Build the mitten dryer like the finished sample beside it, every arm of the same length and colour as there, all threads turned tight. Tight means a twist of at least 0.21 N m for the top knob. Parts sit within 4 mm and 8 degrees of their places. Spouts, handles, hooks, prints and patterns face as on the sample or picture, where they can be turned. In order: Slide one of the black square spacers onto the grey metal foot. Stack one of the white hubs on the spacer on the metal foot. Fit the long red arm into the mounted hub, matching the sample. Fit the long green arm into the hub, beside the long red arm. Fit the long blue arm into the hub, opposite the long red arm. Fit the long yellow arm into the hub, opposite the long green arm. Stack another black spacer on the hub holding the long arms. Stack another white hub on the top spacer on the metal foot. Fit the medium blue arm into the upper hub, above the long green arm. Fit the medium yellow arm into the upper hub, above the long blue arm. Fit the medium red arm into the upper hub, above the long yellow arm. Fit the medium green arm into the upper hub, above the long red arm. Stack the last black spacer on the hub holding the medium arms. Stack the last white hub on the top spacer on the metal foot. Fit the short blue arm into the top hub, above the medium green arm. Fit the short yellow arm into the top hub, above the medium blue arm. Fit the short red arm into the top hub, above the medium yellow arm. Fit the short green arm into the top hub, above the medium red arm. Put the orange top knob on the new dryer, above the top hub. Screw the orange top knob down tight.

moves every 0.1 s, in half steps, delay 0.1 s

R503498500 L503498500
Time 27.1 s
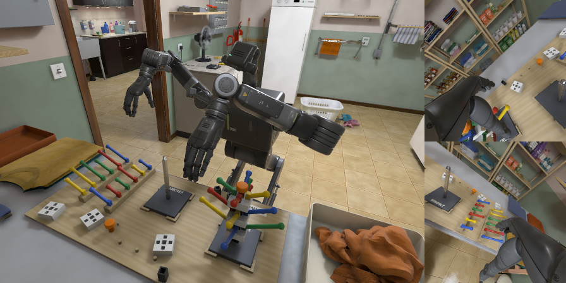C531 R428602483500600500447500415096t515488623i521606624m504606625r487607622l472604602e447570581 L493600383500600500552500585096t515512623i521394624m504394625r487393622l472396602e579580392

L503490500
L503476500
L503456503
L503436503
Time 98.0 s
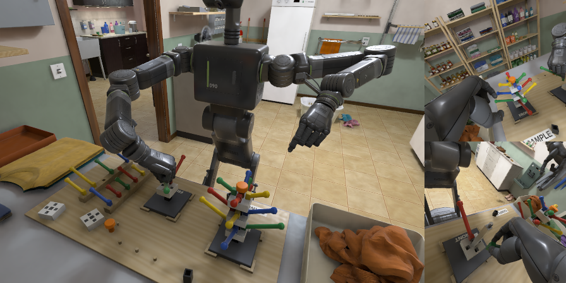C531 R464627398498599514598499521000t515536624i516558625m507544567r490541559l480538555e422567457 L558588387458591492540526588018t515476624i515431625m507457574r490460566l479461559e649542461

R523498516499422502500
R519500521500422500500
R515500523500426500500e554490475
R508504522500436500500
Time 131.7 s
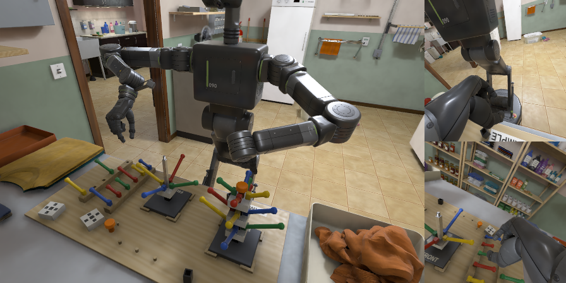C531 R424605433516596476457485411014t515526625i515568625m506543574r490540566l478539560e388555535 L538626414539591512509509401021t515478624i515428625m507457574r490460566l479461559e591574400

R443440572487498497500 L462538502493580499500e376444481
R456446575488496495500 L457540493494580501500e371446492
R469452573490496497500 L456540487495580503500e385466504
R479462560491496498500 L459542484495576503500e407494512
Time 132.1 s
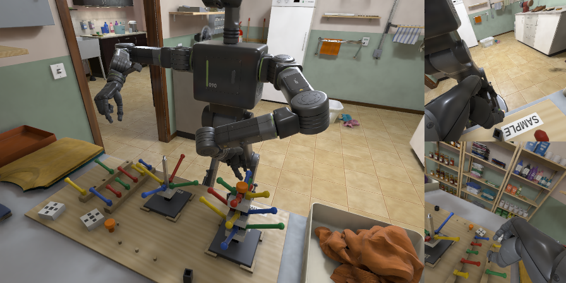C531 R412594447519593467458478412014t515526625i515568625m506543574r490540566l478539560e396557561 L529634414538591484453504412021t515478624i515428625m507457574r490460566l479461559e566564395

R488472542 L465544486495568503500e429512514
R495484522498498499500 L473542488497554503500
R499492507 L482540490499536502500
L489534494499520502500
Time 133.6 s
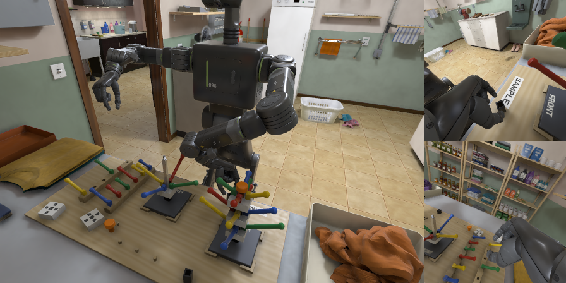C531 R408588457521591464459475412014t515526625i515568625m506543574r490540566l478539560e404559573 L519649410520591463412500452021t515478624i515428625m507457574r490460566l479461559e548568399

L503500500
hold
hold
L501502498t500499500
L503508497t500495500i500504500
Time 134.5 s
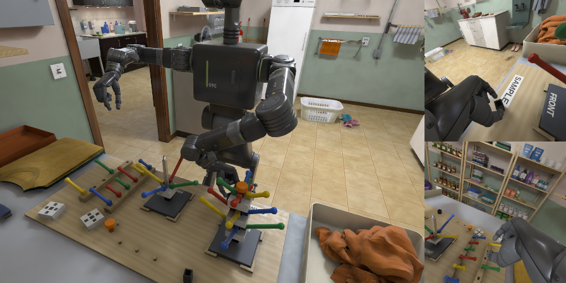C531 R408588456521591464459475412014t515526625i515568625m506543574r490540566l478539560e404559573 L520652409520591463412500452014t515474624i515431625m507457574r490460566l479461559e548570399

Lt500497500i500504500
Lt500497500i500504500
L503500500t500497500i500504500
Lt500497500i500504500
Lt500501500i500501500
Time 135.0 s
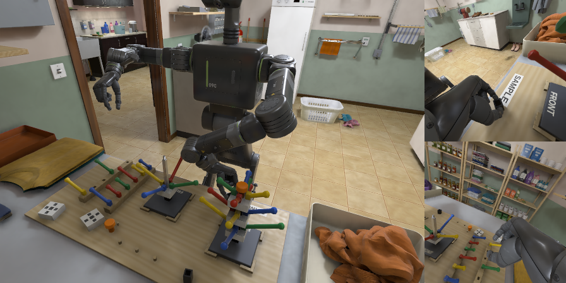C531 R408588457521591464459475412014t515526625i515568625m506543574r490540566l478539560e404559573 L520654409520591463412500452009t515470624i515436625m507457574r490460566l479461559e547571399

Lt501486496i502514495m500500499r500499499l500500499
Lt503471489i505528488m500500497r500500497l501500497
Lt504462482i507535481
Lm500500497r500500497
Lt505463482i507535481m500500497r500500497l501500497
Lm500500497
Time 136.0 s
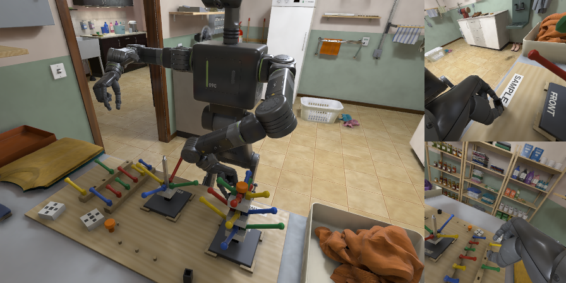C531 R408588457521591464459475412014t515526625i515568625m506543574r490540566l478539560e404559573 L520654409520591463412500452005t515468624i515439625m507457567r491460560l480461554e548571399

hold
Lm500500498r499499499l501501502
hold
hold
hold
hold
Lr500500499
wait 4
L501492498
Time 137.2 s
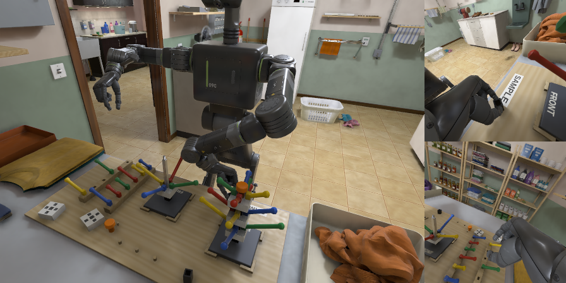C531 R408588456521591464459475412014t515526625i515568625m506543574r490540566l478539560e404559573 L520654409520591463412500452005t515468624i515439625m507457564r490460558l479462554e547571399

L501484498
L500472500501498498500
L496460499501494498500
L481446498500480500500e494470498
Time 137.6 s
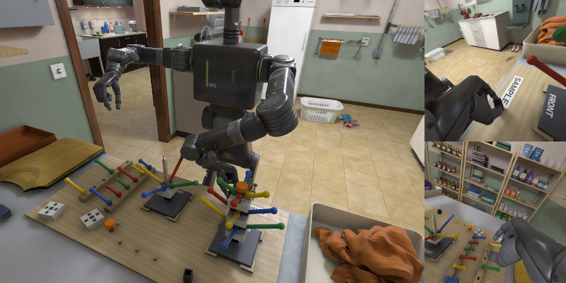C531 R408588456521591464459475412014t515526625i515568625m506543574r490540566l478539560e404559573 L520650409521591463413501451005t515468624i515439625m507457564r490460558l479462554e548569399

L467436496500464500500e487470500
R501498498 L447430495500444500500e482476503
L434426495500430500500e476484507
L425424493500422500500e472484508
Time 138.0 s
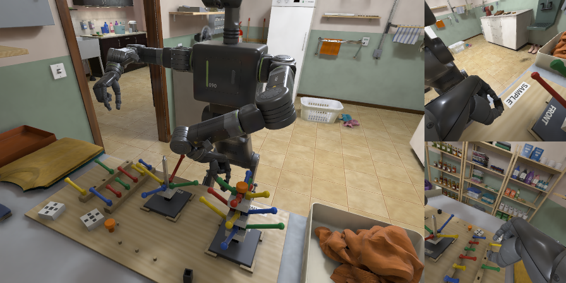C531 R408588456521591464459475412014t515526625i515568625m506543574r490540566l478539560e404559573 L512637409531591471432501427005t515468624i515439625m507457564r490460558l479462554e546564399

L425424493500418500500e475480508
L425424493500416500500
L427422491499416502500
L428426493500418500500
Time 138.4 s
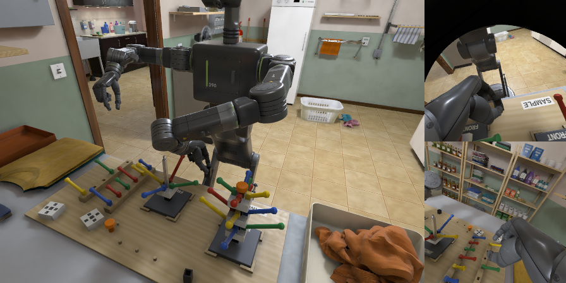C531 R408588456521591464459475412014t515526625i515568625m506543574r490540566l478539560e404559573 L496621408542590493483501401005t515468624i515439625m507457564r490460558l479462554e541560400

L428424493500416500500e494474501
L428428493498418499500e500470500
L431432492497418500500e512468495
L430442494499416502500e523474491
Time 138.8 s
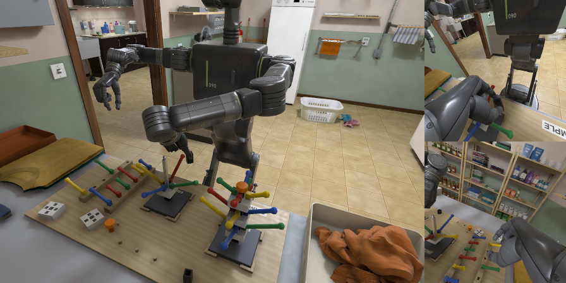C531 R408588456521591464459475412014t515526625i515568625m506543574r490540566l478539560e404559573 L481606407540590518541500409005t515468624i515439625m507457564r490460558l479462554e540556400

L433454494499418502500e532490490
L441472496500426500500
L453484497500438500500
L467500499499456502500
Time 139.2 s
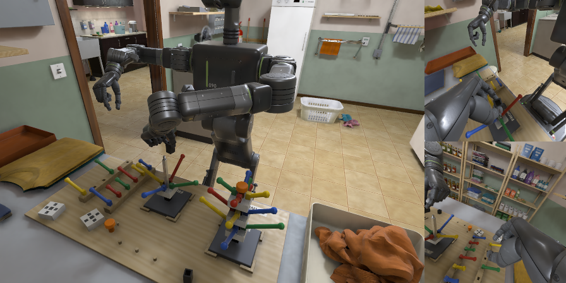C531 R408588456521591464459475412014t515526625i515568625m506543574r490540566l478539560e404559573 L466598407525590536583500444005t515468624i515439625m507457564r490460558l479462554e545553399

L482510500499474502500
L494514501500488500500
L500512500
hold
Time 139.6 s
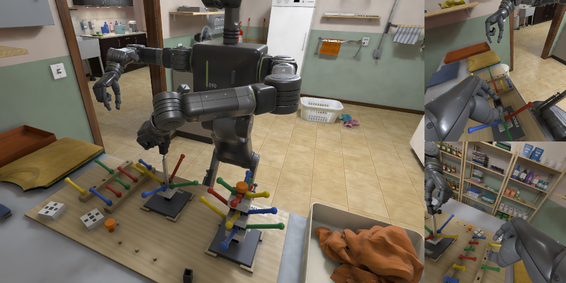C531 R408588456521591464459475412014t515526625i515568625m506543574r490540566l478539560e404559573 L462599407518590540591500459005t515468624i515439625m507457564r490460558l479462554e548553398

L503502500499500502500
hold
hold
hold
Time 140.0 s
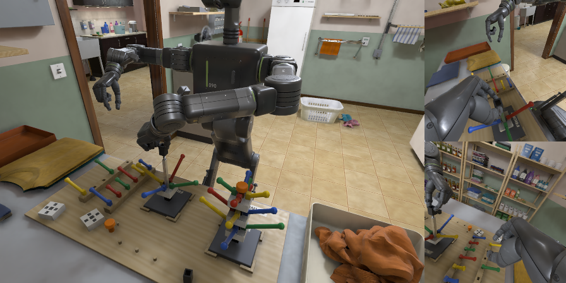C531 R408588456521591464459475412014t515526625i515568625m506543574r490540566l478539560e404559573 L462600407518590539591500459005t515468624i515439625m507457564r490460558l479462554e548554398

hold
L502500501
L503504500
L503510500502500501500
L503514500
L503516500
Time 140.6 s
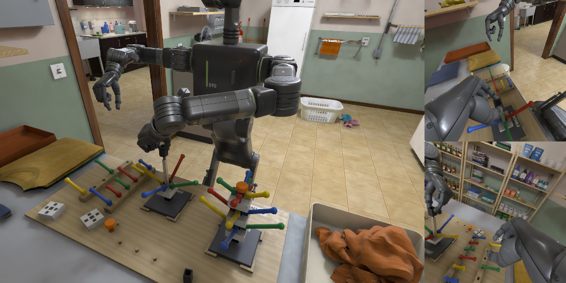C531 R408588456521591464459475412014t515526625i515568625m506543574r490540566l478539560e404559573 L462602407518590540591500459005t515468624i515439625m507457564r490460558l479462554e548554398

L503520500
L503528503
L503534503
L503546500e493520502
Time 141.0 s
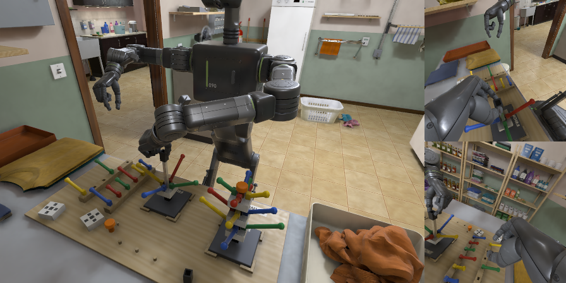C531 R408588456521591464459475412014t515526625i515568625m506543574r490540566l478539560e404559573 L462607407517590540591501459005t515468624i515439625m507457564r490460558l479462554e548557398

L503558500e492526504
L503568500e491534505
L503574500e489540507
L503572500
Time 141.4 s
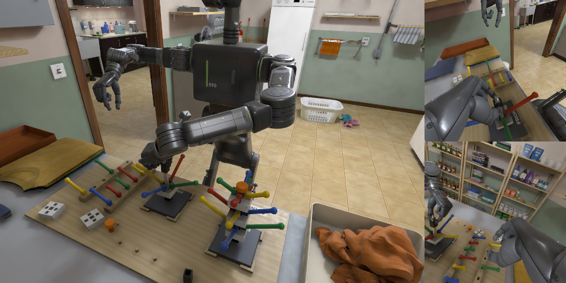C531 R408588456521591464459475412014t515526625i515568625m506543574r490540566l478539560e404559573 L462620407518590540591501459005t515468624i515439625m507457564r490460558l479462554e547563398

L503566500500500500500
L502550501
L502536501
L503522500
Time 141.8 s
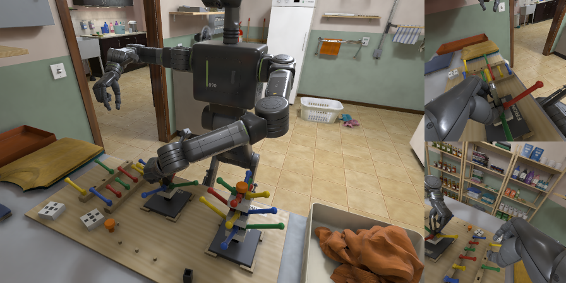C531 R408588456521591464459475412014t515526625i515568625m506543574r490540566l478539560e404559573 L462632407518590540591500459005t515468624i515439625m507457564r490460558l479462554e545571400

L503512500
hold
hold
hold
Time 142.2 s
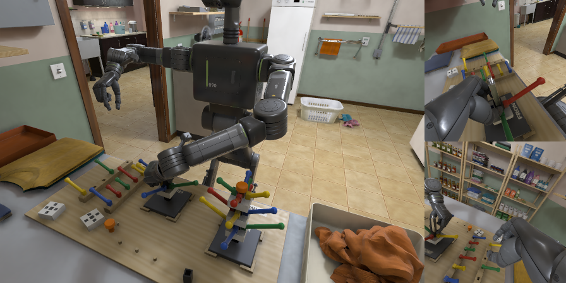C531 R408588456521591464459475412014t515526625i515568625m506543574r490540566l478539560e404559573 L462635407518590540591500459005t515468624i515439625m507457564r490460558l479462554e544573401

hold
R498504493500506500500t500498500i500502500 L502500501t503472488i505528487l500501500
R491514482501512498500t500492500i500508500 Lt501490497i502510497l500501500
R480530465503522497500t500487500i500513500 Lt500501500i500499500l500499500
R467544449504530495500t500483500i500517500 Lt500501500i499499500l500499500
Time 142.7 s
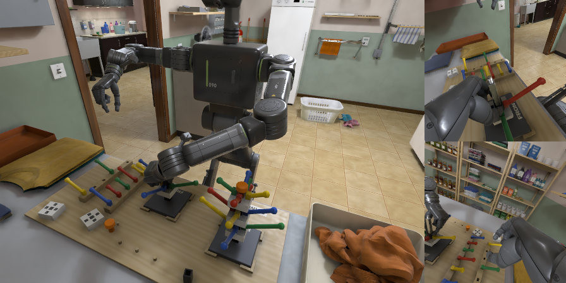C531 R407590454520591463454475414021t515522625i515572625m506544575r490540566l478539560e402558572 L462635407518590540591500459006t515469624i516438625m507457564r490460558l479463554e544573401

R457558436505540494500t500484500i500515500 Lt500502500i499499500
R450566428505546494500 L503498500t500502500i500498500
R450568425504548493500 L504494498t500506500i500494500m500500502r500500502l501500501
R449568424504548493500 L503488497t500507500i500493500m500500505r500502503l501499503
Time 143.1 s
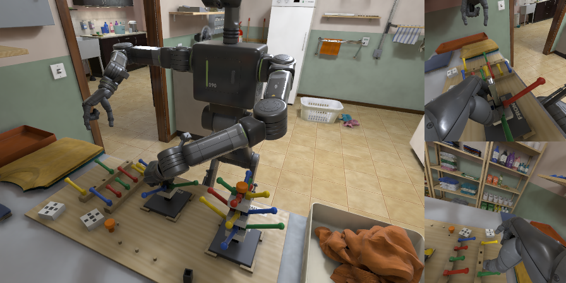C531 R397602441514591462431481430046t515505625i515589626m506544575r490540566l478539560e394556557 L462635407518590540591500459010t515471624i515435625m507457564r490460557l478462554e544573401

R449568424504548493500 L499478492t500504500i500496500m500500506r500500505
R449568424502550491500e478506373 L497468487500498500500m499500506r500500504l500500503
R450568425502550491500 L502456478500496500500m499500505r500500502l500500503e499474494
R449564427501548493500 L513450472500492503500m499500504r500500502l500500502e517468488
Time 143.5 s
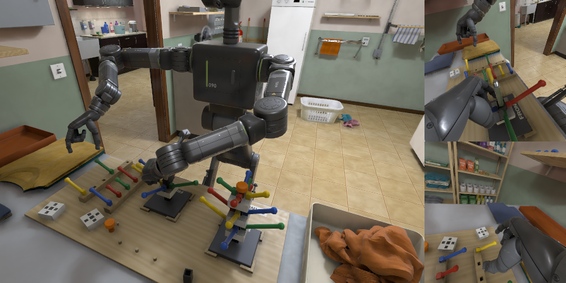C531 R386617424507592460411488457048t515504625i515589626m506544575r490540566l478539560e387557532 L461630404517590540591500460018t515476624i515430625m506457571r490460562l479461557e544571401

R449568427499548492500 L533444463500482503500m500500502r500500502
R449566427499548492500 L554442459501472506500m500499501r500500502
R452568426499548492500 L577438457499464507500m500499501r500500502l500500501
R453566428496548492500 L594440461499460507500e642460485
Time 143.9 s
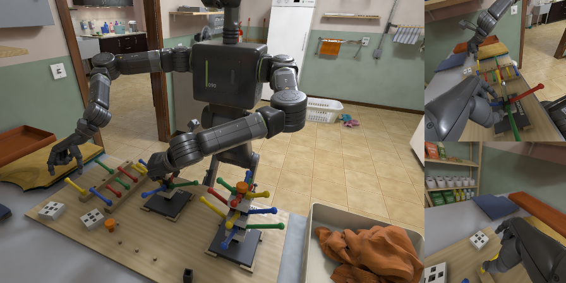C531 R375632409499591460401494488048t515504625i515589626m506544575r490540566l478539560e389562508 L469619397509590542596503473018t515476624i516430625m506457573r490460565l479461559e555565397

R455568435496544492500 L603442466499454507500r500499501e650454497
R462564445497538495500 L607448474498452509500
R474556466498526496500 L611456485496452507500
R484544479497518497500e539530447 L616456492496452507500
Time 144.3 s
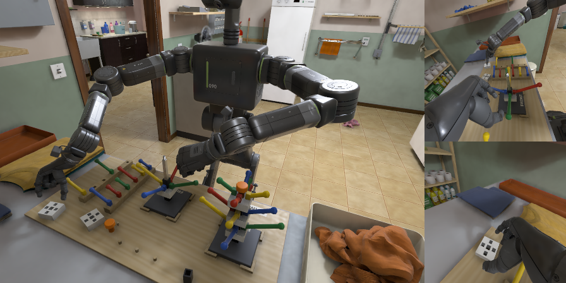C531 R366646396492591459401499517048t515504625i515589626m506544575r490540566l478539560e397572487 L489609390490591540599508506018t515476624i516430625m506456574r490460566l478461560e585556396

R491530492 L619462497495450506500
R496518499 L619464500495450506500
R499508504 L619466500495450506500
L617466500495450506500
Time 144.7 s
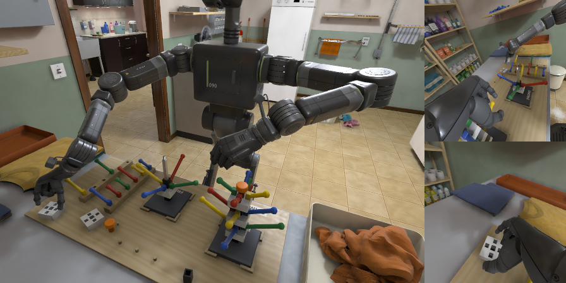C531 R364652394491590458402500522048t515504625i515589626m506544575r490540566l478539560e403576480 L512601388473591530591514540018t515476624i516430625m506456574r490460566l478461560e616551409

R502498501 L614466500493450505500
L612466499493450505500
L615466499493448502500
L611466501493450502500
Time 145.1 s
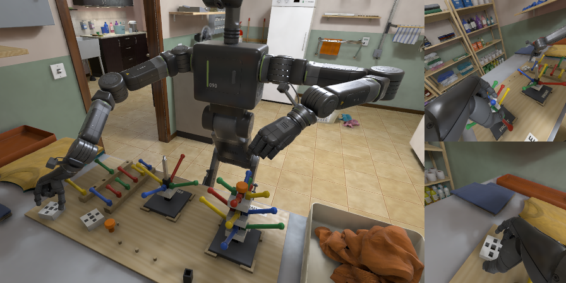C531 R364652394491590458402500522048t515504625i515589626m506544575r490540566l478539560e403577480 L536594387461591513570521569018t515476624i516430625m506456574r490460566l478461560e639554432

L601470500493454502500e543546608
L588474500494460501500
L561480501496472499500
L538488501497484497500
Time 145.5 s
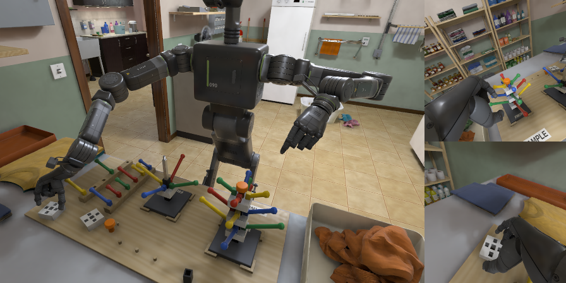C531 R364652394490590458402500522048t515504625i515589626m506544575r490540566l478539560e403577480 L555588387458591496545525586018t515476624i516430625m506456574r490460566l478461560e649563454

L518494500498492499500
hold
hold
hold
hold
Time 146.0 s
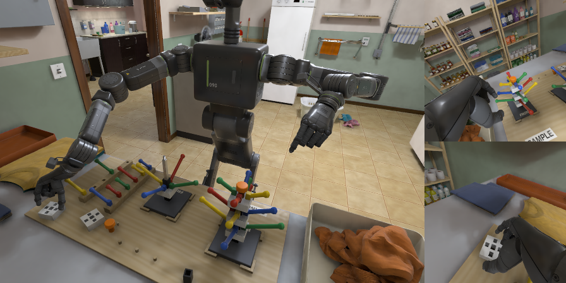C531 R364652394491590458402500522048t515504625i515589626m506544575r490540566l478539560e403577480 L559588387459591492541526588018t515476624i516430625m506456574r490460566l478461560e650565460

hold
R496498505 L497496503
L496496505
hold
hold
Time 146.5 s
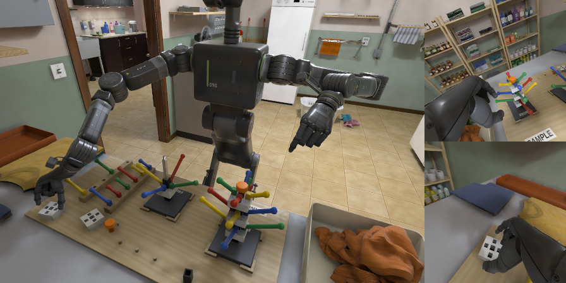C531 R364652394490590458402500522048t515504625i515589626m506544575r490540566l478539560e403576480 L559587387459591493541526588018t515476624i516430625m506456574r490460566l478461560e650564459

hold
R500502500t500503500i500495500
R499506502
R500510503501500498500
R499514504t500502500i500495500
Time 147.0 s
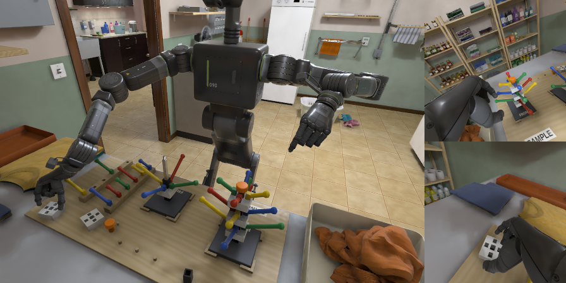C531 R364653394490590458402500522044t515505625i515586626m506544575r490540566l478539560e403577480 L559587387459591493541526588018t515476624i516430625m506456574r490460566l478461560e650564459

R500516503t500503500i500495500
R499518504i500495500
R500514503i500495500
R500508503t500503500i499500500
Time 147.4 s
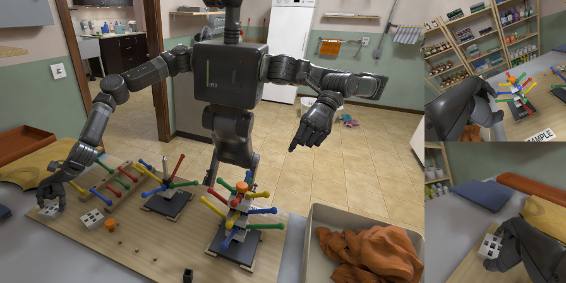C531 R364656394491591459402500522039t515508625i515581626m506544575r490540566l478539560e404579479 L559587387459591493541526588018t515476624i516430625m506456574r490460566l478461560e650564459

Ri500501500
R499500502t500503500
Rt500503500
Rt500503500
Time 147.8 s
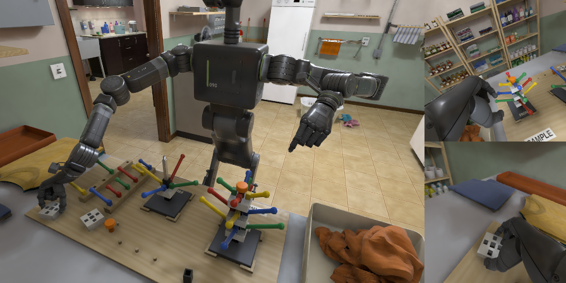C531 R364657395491591459402500522037t515510625i515581626m506544575r490540566l478539560e404580479 L559587387459591493541526588018t515476624i516430625m506456574r490460566l478461560e650564459

Rt500499500
Rt501514498i501485498m500500498r500500499l501500499
Rt502530494i503469493m500500497r500500497l501500497
Rt504541488i505460487m500500497
Rt503540488m500500497r500500497
